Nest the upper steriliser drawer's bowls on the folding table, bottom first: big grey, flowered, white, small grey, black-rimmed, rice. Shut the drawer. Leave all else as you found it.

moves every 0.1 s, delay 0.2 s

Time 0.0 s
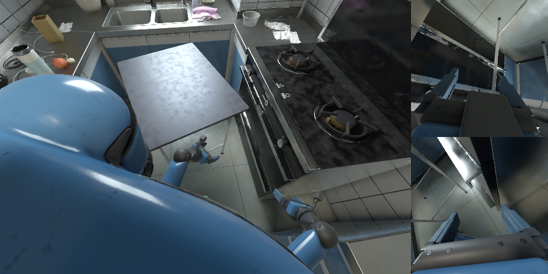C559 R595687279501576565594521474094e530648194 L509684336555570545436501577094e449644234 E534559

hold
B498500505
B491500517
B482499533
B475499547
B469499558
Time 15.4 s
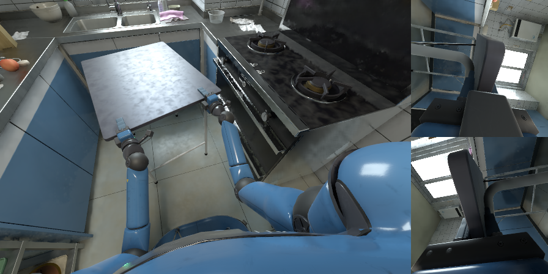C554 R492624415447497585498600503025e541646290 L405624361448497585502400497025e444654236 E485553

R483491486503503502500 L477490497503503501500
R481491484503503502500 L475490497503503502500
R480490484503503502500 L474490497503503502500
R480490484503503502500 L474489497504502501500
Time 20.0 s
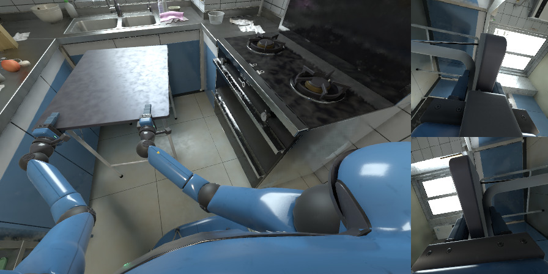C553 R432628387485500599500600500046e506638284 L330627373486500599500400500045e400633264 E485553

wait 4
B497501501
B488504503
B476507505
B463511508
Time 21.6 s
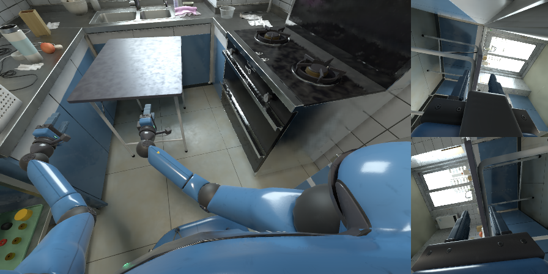C553 R432627387485500599500600500046e506638282 L331627373486500599500400500046e400634261 E485553

B476508505
B488504503
hold
hold
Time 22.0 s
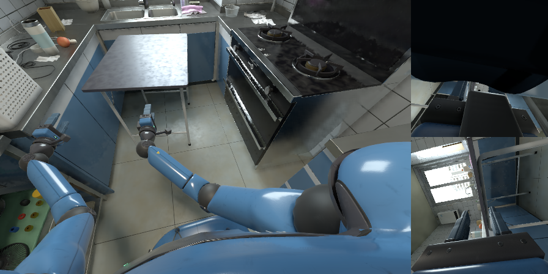C553 R432627387485500599500600500046e506638284 L331627373486500599500400500046e400634264 E485553

hold
hold
R514501505500502500500 L515500499
R530505512500504501500 L533502500
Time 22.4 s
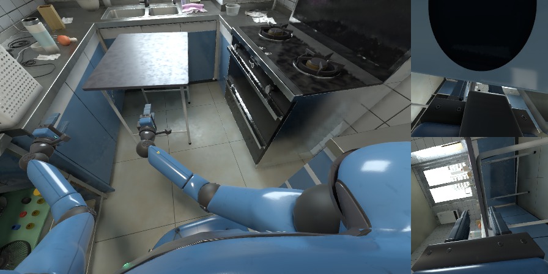C553 R432628387485500599500600500046e506638284 L331628372487500599500400500046e400634263 E485553

R544507516501505501500 L547503499498502500500
R552506517501505501503 L554505498497504500500
R556506515501506501500 L556512498494506501500
R557506513501507501506 L557521498490509502503
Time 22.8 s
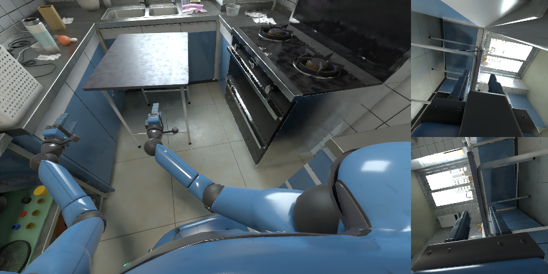C553 R446630392491499600499600501046e515642283 L346629372488502599500400502046e412642259 E485553

R558506511501507501500 L556526496488511502500
R559505508501507501504 L555528493486511501505
R559503505502507501500 L553529488485510501500
R560502502502507501503 L552530483484509501506
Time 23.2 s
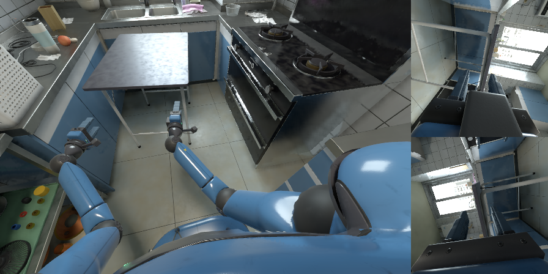C553 R472633398500498600498600502056e527648280 L371638370501517598504402517046e423648253 E485553

R559501499501507501500 L550531479483507502500
R559501496501507500504 L547531474482506502500
R559500493502508500500 L543531469481505501500
R559499491502508501504 L538532465481503501504
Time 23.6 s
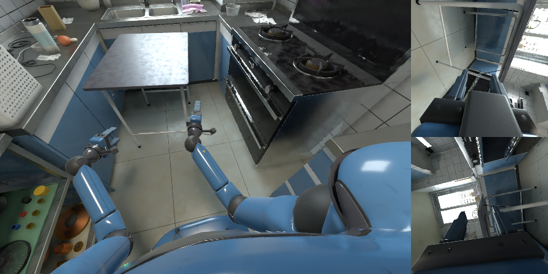C553 R498634398510496599497600504063e537652273 L393652362511541590509409540052e432652246 E485553

R559501493501508500500 L533534461482502501500
R559504497500509499503 L530535459483501499500
R558507499499509499500 L528534457484500499500
R559510500499510500500 L526533454484500499504
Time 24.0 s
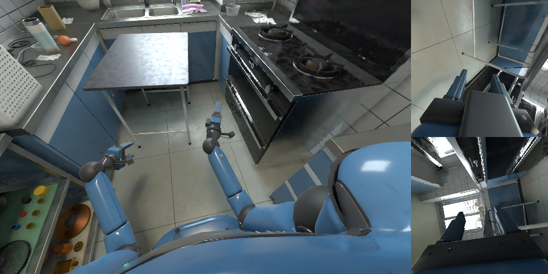C553 R524634395522495597497600506070e544654266 L409666346513564575512423563056e441654235 E485553

R559510498499510500500 L524531451483500499500
R558510496498510499500 L522528449483499500500
R558510492498510499500 L521524447483498501500
R558510490498510500500 L519521445483498501500
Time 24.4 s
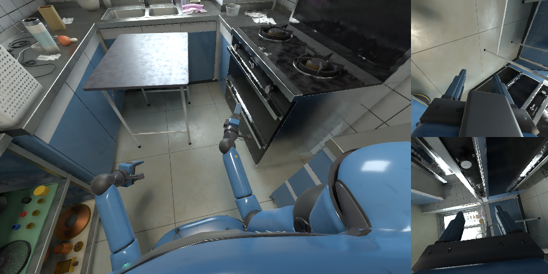C553 R551638394535496593499600504070e548654262 L420680325513581558511441580060e448654221 E485553

R556510487498509500500 L517518444483497501500
R552510486498509499500 L516515442483497502500
R541508487499508500500 L514511441483497502500
R529505489499506500500 L511508440483496503500
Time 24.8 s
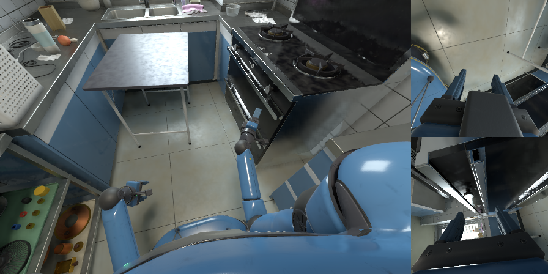C553 R576643389548499588500600501070e549654258 L428689300509593536508463593060e454651205 E485553

R515503494 L509504441484496503500
R505500498 L507501444485496503500
L505499454487496503500
L503498467490497503500
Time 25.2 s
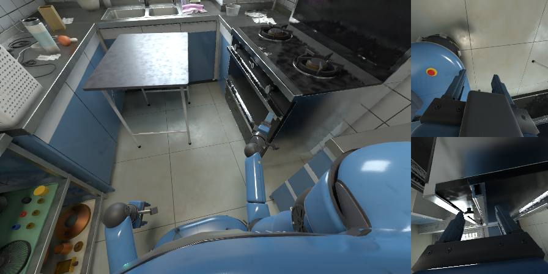C553 R586645386554500584500600500070e550654257 L433691274503599513504487599060e458646191 E485553

L502499483
L501500495
hold
hold
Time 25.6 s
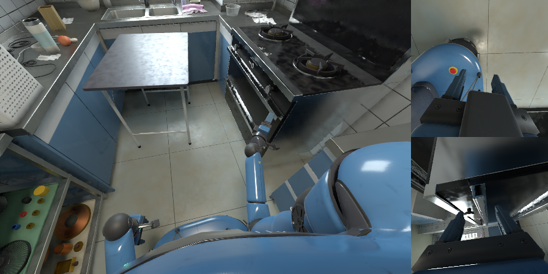C553 R586645386554500584500600500070e550654257 L434691262499600502500498600060e458643186 E485553

R500500500
hold
R501500501 L500500502
hold
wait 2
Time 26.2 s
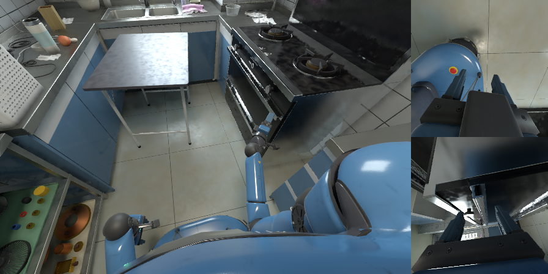C553 R587645386554500584500600500070e550654257 L434691263500600502500498600060e458644186 E485553

R509501511
R517503523500500501497
R521502530
R521501531
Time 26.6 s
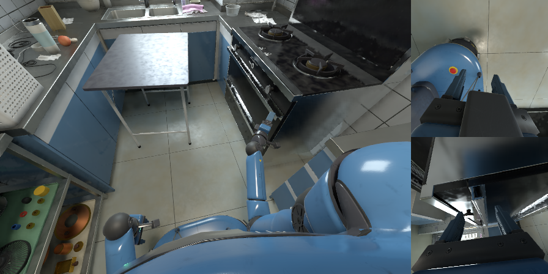C553 R590646391554500584500600500070e550654263 L434691263500600502500498600060e458644186 E485553

R518500527
R514500521499500500497
R508500512
R503500504500500500500
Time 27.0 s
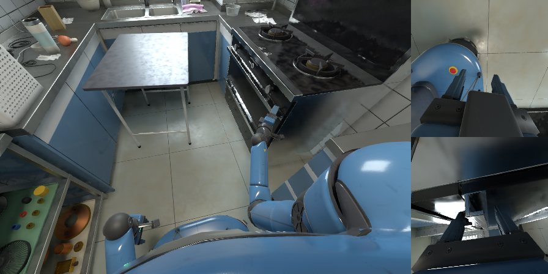C553 R598646403554500584500600500064e553652275 L434691263500600502500498600060e458644186 E485553

R500500500
R499499499500500500460
R499499500500500500460
R500500500500500500460
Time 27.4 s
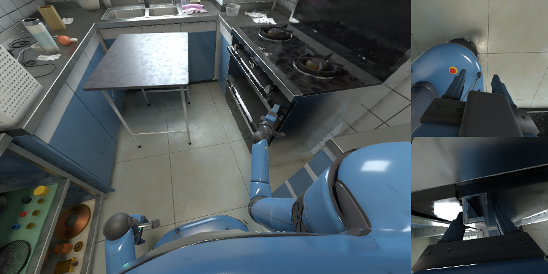C553 R599646404554500584500600500050e553652276 L434691263500600502500498600060e458644186 E485553

R500500500500500500465
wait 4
R492502498
R484502496
R475502494
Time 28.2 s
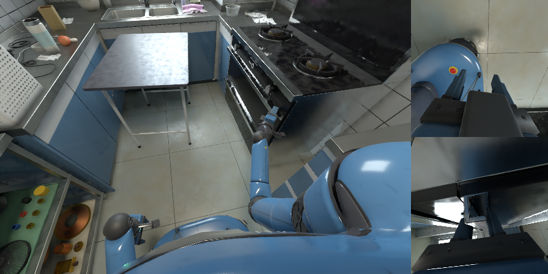C553 R599646404554500584500600500033e553652276 L434691263500600502500498600060e458644186 E485553

R467502492 L500500500
R459502490499500500500
R454502489
R451502489
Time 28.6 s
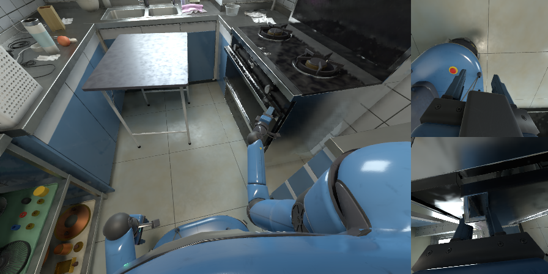C553 R589646402555500584500600500033e550653272 L434691263499600502500498600060e458644186 E485553

R450502489
R450502489
R449502489
R449502489
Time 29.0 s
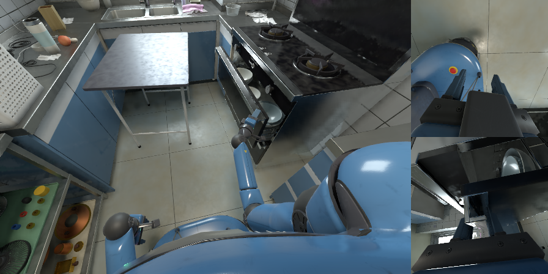C553 R568646397555500583500600500033e547653269 L434691263499600502500498600060e458644186 E485553

R449502489
R450502489
R449502488
R449502488
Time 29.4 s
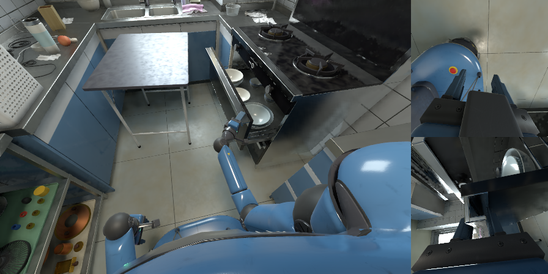C553 R546646392555500583500600500033e543653270 L434691263499600502500498600060e458644186 E485553

R449502488
R450502488
R451502488
R456502489499499500500
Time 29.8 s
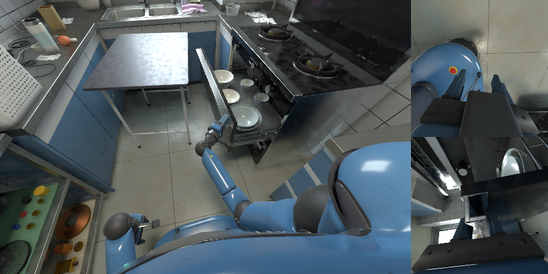C553 R525646388555500583500600500033e536651273 L434691263499600502500498600060e458644186 E485553

R463502491
R470502492
R474502493
R477502494
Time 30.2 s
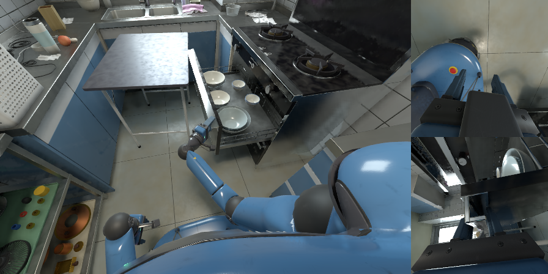C553 R508646384555500583500600500033e529649277 L434691263500600502500498600060e458644186 E485553

R480502494
R484502495
hold
hold
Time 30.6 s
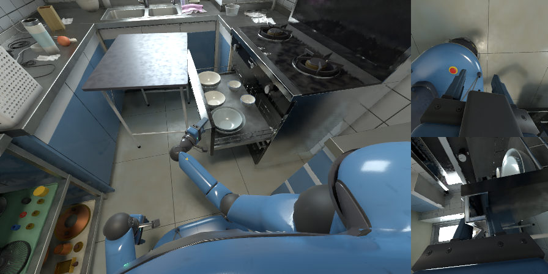C553 R501646383555500584500600500033e525648278 L433690263499600502500498600060e457644186 E485553

R487501495499499500527
hold
hold
R486501495500500500500
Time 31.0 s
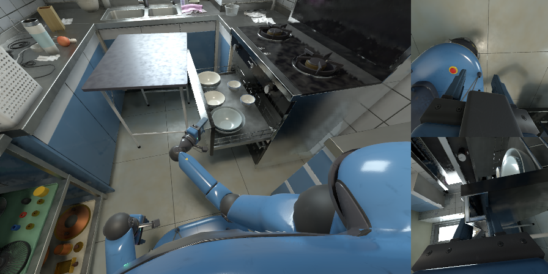C553 R501646383554500584500600500033e525648277 L433690263499600502500498600060e457644186 E485553

hold
R500500500
hold
hold
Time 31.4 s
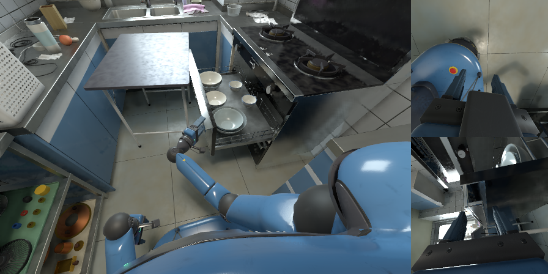C553 R499646382554500584500600500060e525648278 L434691263500600502500498600060e458644186 E485553

hold
hold
hold
hold
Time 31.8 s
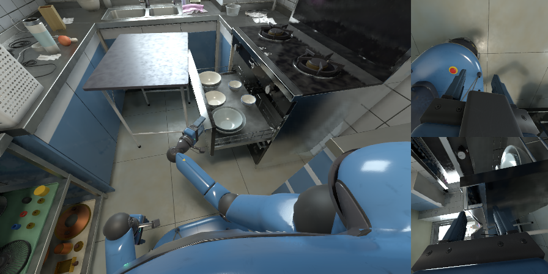C553 R499646382554500584500600500060e525648278 L434691263500600502500498600060e458644186 E485553

R501501485500500500460
R502501469
R505500456
R508497450
R510487455
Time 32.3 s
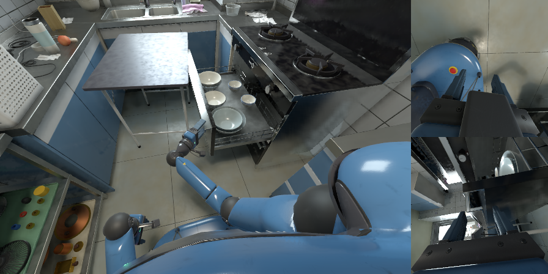C553 R499646373554500584500600500053e530651270 L434691263500600502500498600060e458644186 E485553

R509475466
R506471481
R503473494
R501483499
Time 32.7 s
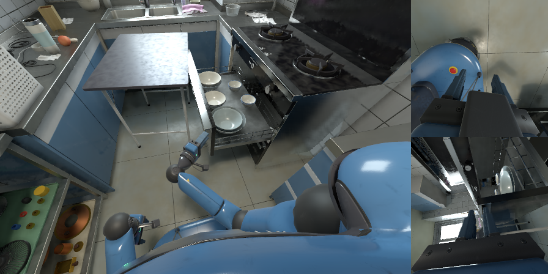C553 R503639356554501584500600499020e537653263 L434691263500600502500498600060e458644186 E485553

hold
hold
hold
R500497500 L500498500
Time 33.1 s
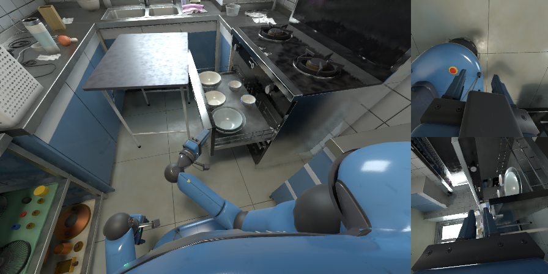C553 R503634355554500584500600500020e536653263 L434691263500600502500498600060e458644186 E485553

R500491500e500491500 L500491500e499491500
R500483500e500482500 L500482500e499482500
R501477500e500478500 L500477500e500479501
R501476500e500480500 L500476500e500480501
R500478500e500480500 L500478500e499481501
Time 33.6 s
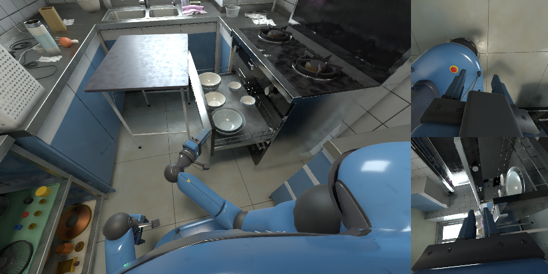C553 R503633355555500584500600500020e536652263 L434690263499600502500498600060e458643186 E485553

R499483500e500480500 L500483500e500480500
R500491500e501485499 L500491500e500485499
hold
hold
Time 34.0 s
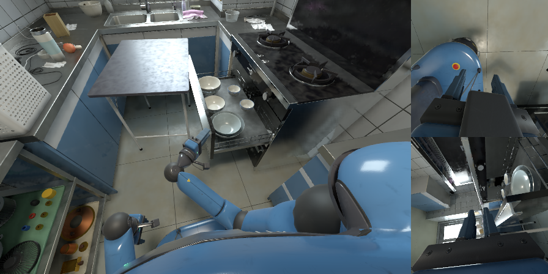C553 R503633355555500584500600500020e536653263 L434691263500600502500498600060e458644186 E485553

hold
hold
hold
B505497502
L500500500 B514493505
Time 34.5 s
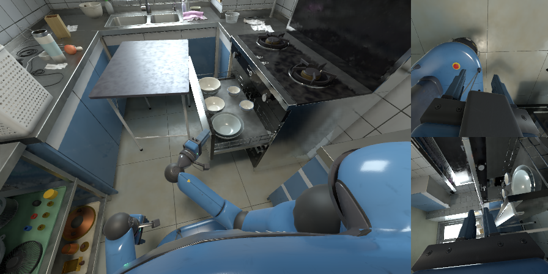C553 R503634355555500584500600500020e536653263 L434691263500600502500498600060e458644186 E485553

B524488509
B531484513
B536481515
B537480515
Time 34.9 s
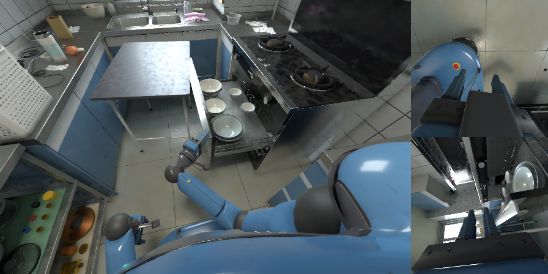C553 R503633355554500584500600500020e537653266 L434691263500600502500498600060e459644189 E485553

B535482514
B529485512
B520490508
L500500498500500500500 B509495504
